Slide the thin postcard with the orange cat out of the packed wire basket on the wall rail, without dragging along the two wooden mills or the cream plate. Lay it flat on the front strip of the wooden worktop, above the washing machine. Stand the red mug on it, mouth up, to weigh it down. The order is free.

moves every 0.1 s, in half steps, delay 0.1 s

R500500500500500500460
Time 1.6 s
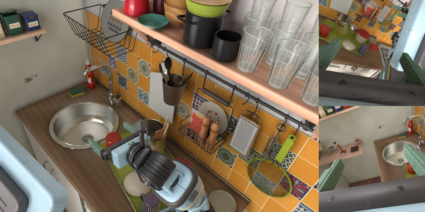C541 R473642380433522571573505568110e548697349 L365643351587524544550468419110e294702336

R502490500500496502460
R502476502501488506460
R503462505500480512460
R505448505501472516462
R507442505502468519500
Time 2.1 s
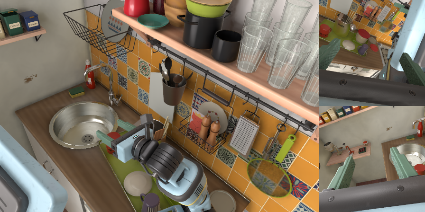C541 R474636381424518563565510576059e548696349 L365643351587524544550468419110e294702336

R509444506502468519500
R511448506504470519500
R511450504506470522500
R511454504505470524500
R514456503507472524500
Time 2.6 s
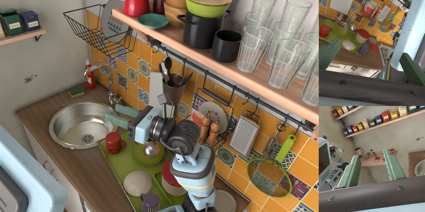C541 R477621383407500538537516591042e548694348 L365643351587524544550468419110e294702336

R514460501508472522500
R513466498508472522500
R511470496507472524500
R511474496507472524500
R509478494505472524500
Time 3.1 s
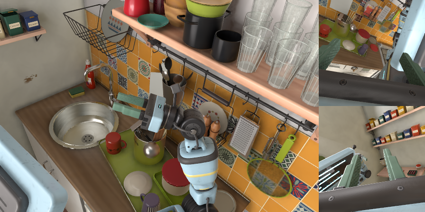C541 R480611383403477511508515599042e548694348 L365643351587524544550468419110e294702336

R510480490505472524500
R511484486505472525500
R513486484505472525500
R515488485504472523500
R518488483503474525500
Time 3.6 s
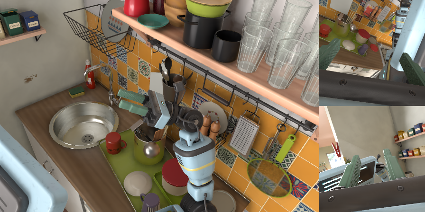C541 R483606379412456485479508597042e547696350 L365643351587524544550468419110e294702336

R518490481503474527500
R522492482503474527500
R527492485503474527500
R531492488501476527500
R533494486500476529500e493524513
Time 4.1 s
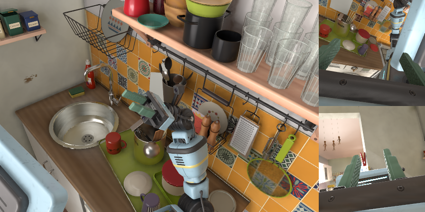C541 R489604375432436464455498589042e546701353 L365643351587524544550468419110e294702336

R537494489500476529500e491524516
R540494494500478529500e487526522
R542494494500478531500e485526525
R543498500500478531500e480528531
R543496500502478529500e474526538
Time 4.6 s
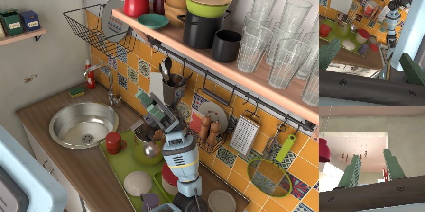C541 R500602373462421453440483578042e543708359 L365643351587524544550468419110e294702337

R540496504502478529500e467526544
R537498507502478529500e462526549
R533498507504478529500e457520551
R528500512504476529500
R525498509505476527500
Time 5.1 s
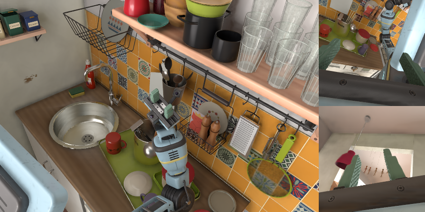C541 R511601374496416445433462563042e534715371 L365643351587524544550468419110e294702337

R518500512505476527500
R516502509507476528500
R515504509507476526500
R513506509505476525500
R511508508505476525500
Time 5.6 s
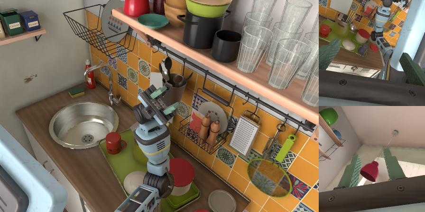C541 R516602377530423444433441545042e516716386 L365643351587524544550468419110e294702337

R510512510505476527500
R512514511505476527500
R514516513505474527500
R514520513503474527500e439494520
R513524515501476527500
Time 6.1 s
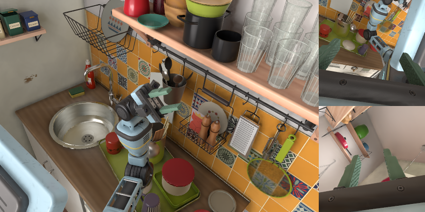C541 R519605380561437451442423527042e497715396 L365643351587524544550468419110e294702337

R515526517501476527500
R514530523499474526500
R515534525499474526500
R515536525498476528500
R515538527496476528500
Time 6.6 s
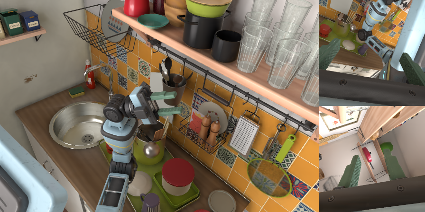C541 R523612384582454467457411516042e480714400 L365643351587524544550468419110e294702336

R512540531495474525500
R512544533495474525500
R511546535495474527500e457496500
R509548536493476527500
R509550538493476525500
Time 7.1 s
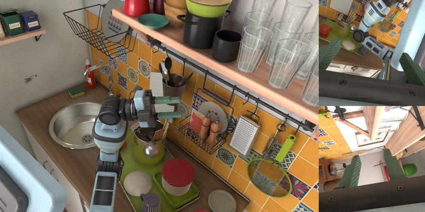C541 R527625394597479493480403512042e466713400 L365643351587524544550468419110e294702336

R506552540493474525500
R502554541491474527500
R500556541491474525500
R500556541491474525500
R498558540491474525500
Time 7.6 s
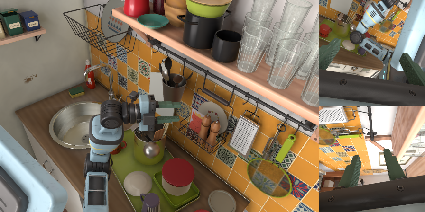C541 R528640405598503518500402518042e455713399 L365643351587524544550468419110e294702336

R496558540491474525500
R494558542491474525500
R492558541493474525500
R492558539493474525500
R493556537493474527500
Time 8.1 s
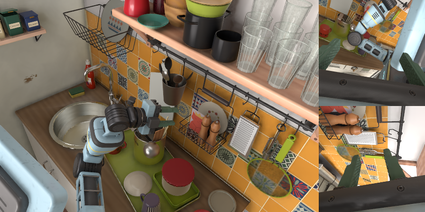C541 R527657416587528540518406528042e446711397 L365643351587524544550468419110e294702336

R491554537493476527500
R491554537495476527500
R491550535495476527500
R494544531496478530500
R498540530498480530500
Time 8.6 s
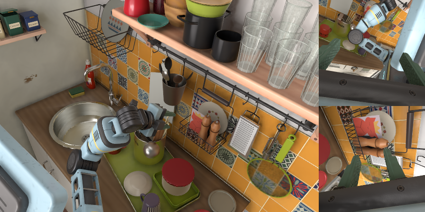C541 R525671426566551555534414539042e443706397 L365643351587524544550468419110e294702336

R501532525499482526500
R502524519500488520500
R500514510501492515500e502476500
R499504504
hold
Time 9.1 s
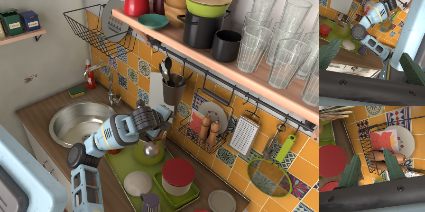C541 R525678432547563562545422544042e444698397 L365643351587524544550468419110e294702336

R500500500
hold
R505502503
R515502507
R531506516
R548510526
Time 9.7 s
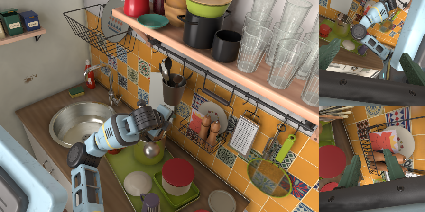C541 R526679432547563562545422544042e445697397 L365643351587524544550468419110e294702337

R559512532
R564512535
R566512538500500500500
R566510538
R564510535
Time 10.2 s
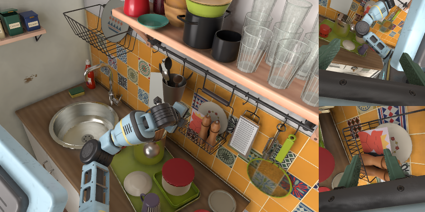C541 R541681440547563562545423545042e458696400 L365643351587524544550468419110e294702336

R561512533
R548508526
R531506516
R515502509
hold
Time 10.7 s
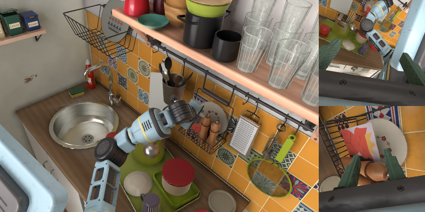C541 R557684449547563562545423545042e470694401 L365643351587524544550468419110e294702336

R500500500
hold
R500500500500500500497
R503504505500500500496
R506512509
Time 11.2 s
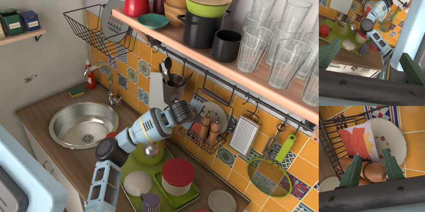C541 R558684450547563562545423545038e470694401 L365643351587524544550468419110e294702337

R509518514500500500497
R511520516
R511520518500500500497
R511516518
R511514515500500500497
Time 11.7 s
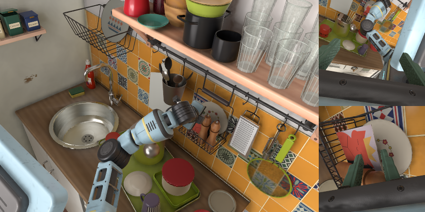C541 R560689454547563562545423545032e472696401 L365643351587524544550468419110e294702337

R510512512
R507508507500500500497
hold
R500500500500500500497
hold
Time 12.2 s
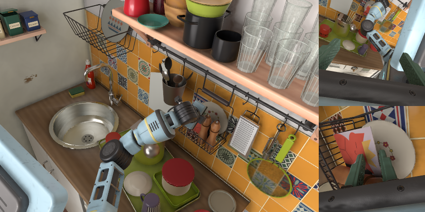C541 R562692456547563562545423545023e474697401 L365643351587524544550468419110e294702336

R500500500500500500497
hold
R500500502500500500497
hold
R500498500500500500497
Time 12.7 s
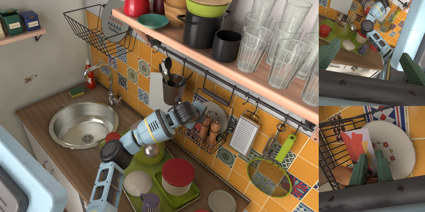C541 R562692456547563562545423545017e474697401 L365643351587524544550468419110e294702337

hold
R502498500500500500497
hold
R502498500
hold
R500496498
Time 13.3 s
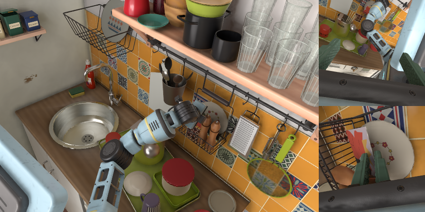C541 R562691456547563562545423545011e474697401 L365643351587524544550468419110e294702337

R498492498
R499490496
hold
hold
R500500500500500500495
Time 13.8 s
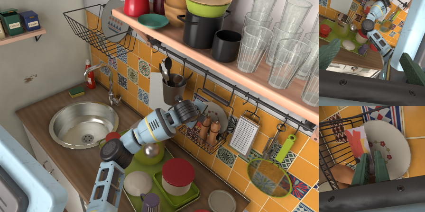C541 R562689456547563562545423545011e475696401 L365643351587524544550468419110e294702337

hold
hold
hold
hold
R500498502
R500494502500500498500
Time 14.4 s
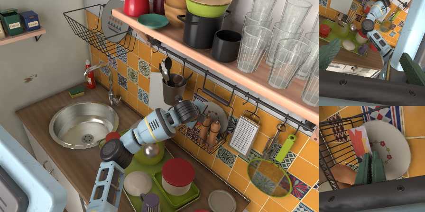C541 R562689456547563562545423545004e475696401 L365643351587524544550468419110e294702337

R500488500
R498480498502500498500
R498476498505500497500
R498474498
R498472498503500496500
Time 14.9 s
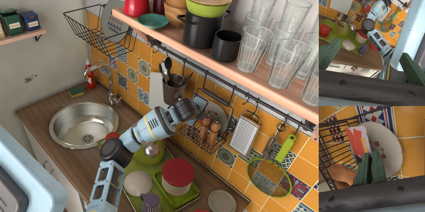C541 R562685456548561563543421543005e474694401 L365643351587524544550468419110e294702337

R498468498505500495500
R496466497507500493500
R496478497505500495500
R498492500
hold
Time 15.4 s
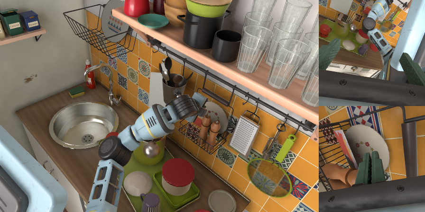C541 R561677455550556566540418540003e473692401 L365643351587524544550468419110e294702337

hold
R498512498496500499510
R495524495492502500500
R491536492490504500500
R492542490488504500500
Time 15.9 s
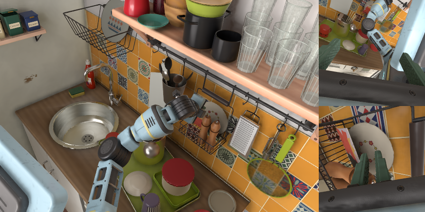C541 R560681454551559563540419543013e473693401 L365643351587524544550468419110e294702337

R495538493490502500500
R500528498492502500500
R504520503
R507514507
R506512509
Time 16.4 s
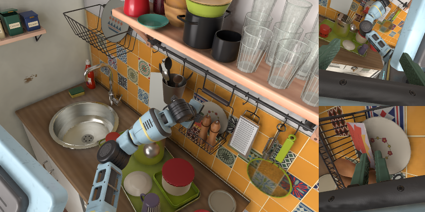C541 R560689453552563557541422548013e471699401 L365643351587524544550468419110e294702337

R507510507
hold
R502502502
hold
R500500500
R500500500500500500494
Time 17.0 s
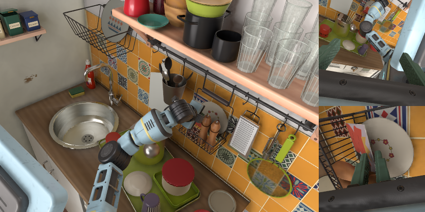C541 R561691455552563557541422548013e472699401 L365643351587524544550468419110e294702336

hold
hold
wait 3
R500494500
R500488500
R500482500
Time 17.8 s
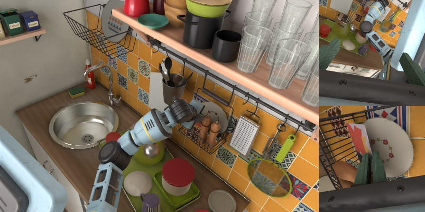C541 R561690455552563557541422548005e473699401 L365643351587524544550468419110e294702337

R500478500502500498500
R502476498
R500474498503500496500
R500470500505500495500
R498464500507500495500
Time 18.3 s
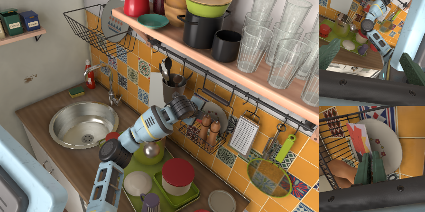C541 R561684455553562558540421547005e473696401 L365643351587524544550468419110e294702336

R498460498507498493500
R496460497508498491500
R496466497510500492497
R497470495510500492500
R496480497507500493500
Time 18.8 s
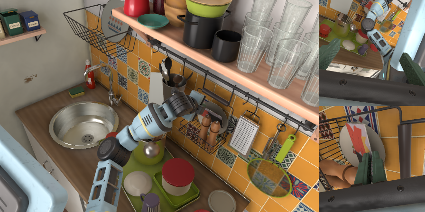C541 R561675454556555562535416542005e472693401 L365643351587524544550468419110e294702337

R498488500505500495500
hold
hold
hold
R488498487488500510500
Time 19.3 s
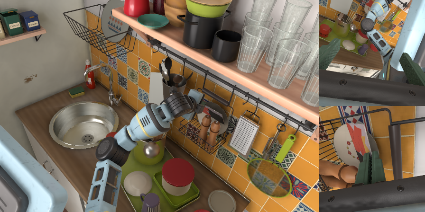C541 R560671454558549565532413538003e471693401 L365643351587524544550468419110e294702337

R475496475478500520500
R473488470478500520500
R475486473483500515500
R476480475493500507500
R473472474502500498500
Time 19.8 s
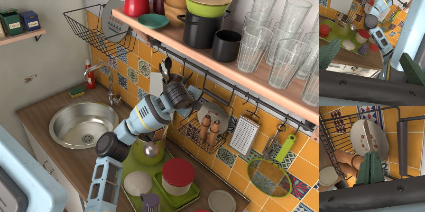C541 R554669447550567555544425550001e472684400 L365643351587524544550468419110e294702336

R464462466507500493500
R455454460508500491500
R439456459510500490500
R424466462513500488500
R410490480512498490500
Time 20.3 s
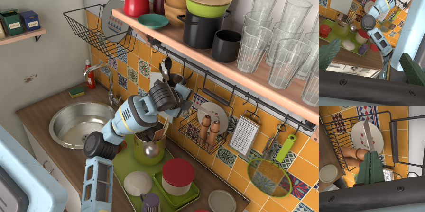C541 R540658437555558560538419544000e461683399 L365643351587524544550468419110e294702336

R400510498510498492500
R396524510508498491500
R398530512507500493500
R400538511507500497500
R403546507505498497500
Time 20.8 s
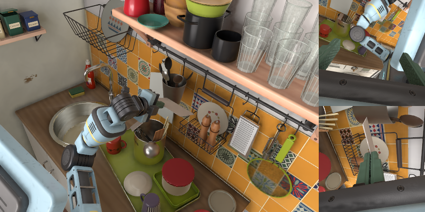C541 R513662437558548566531412536000e439697395 L365643351587524544550468419110e294702337

R405552504503498496500e451584470
R410558500502500498500e471596472
R414564499502500500500e485600471
R417566496502498500500e496596467
R418570494500498500500e499594463
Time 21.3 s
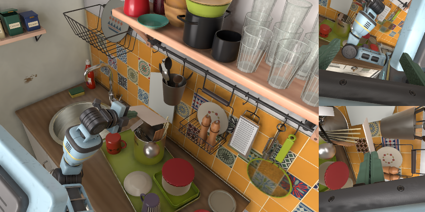C541 R490676438558544568528410534000e427721387 L365643351587524544550468419110e294702337

R418572492e505590462
R418574494e497582453
R420570494500500500500e500572451
R420572492e505568452
R420574492500498500500e515566454
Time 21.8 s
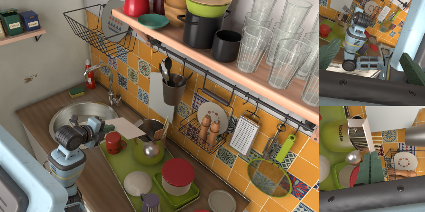C541 R464697436558543569528410533000e427744375 L365643351587524544550468419110e294702336

R422574491e517560455
R429578488500500500500e517554455
R434580485e523550458
R438578484e528546463
R447578481e522540460
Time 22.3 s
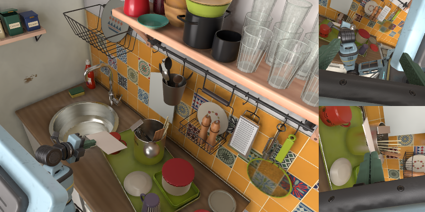C541 R444719432557542570527409533000e432761362 L365643351587524544550468419110e294702336

R455578479e522538460
R462576476e526536460
R468578475e530536461
R477580471500500500500e529534455
R482580468e533532456
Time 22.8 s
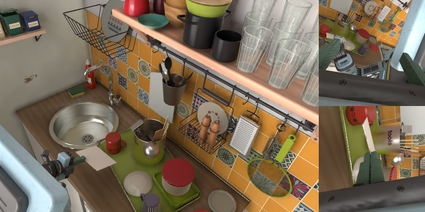C541 R433741425557542570527409533000e439771351 L365643351587524544550468419110e294702336

R484580468e533530456
R486580469e528526453
R487570473e526520462
R490552478e525512478
R495532487
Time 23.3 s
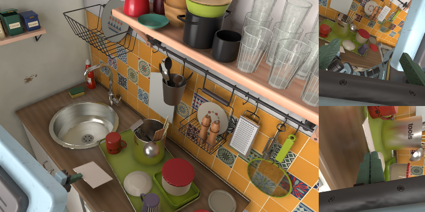C541 R429761417557542571527409532000e448779339 L365643351587524544550468419110e294702337

hold
hold
hold
R509506498500502500500
R516516493500504500500
R522526490500504498500e511510476
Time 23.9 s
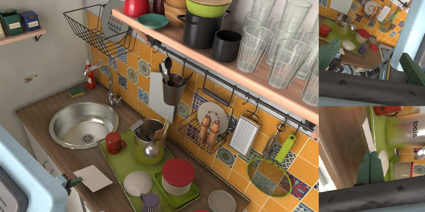C541 R429765416558542570527409532000e450780337 L365643351587524544550468419110e294702336

R527528489500506500500e512510472
R522526490500506500500
R516522493
R509520496
R504514499
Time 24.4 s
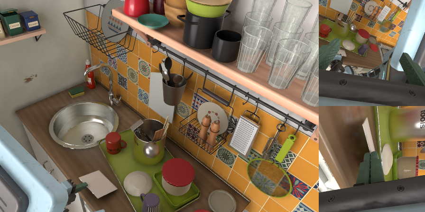C541 R435772413560542568528409531000e454782331 L365643351587524544550468419110e294702337

R500508500
hold
hold
R502502502500500500540
R504506503500502500540
R504508503500502500540
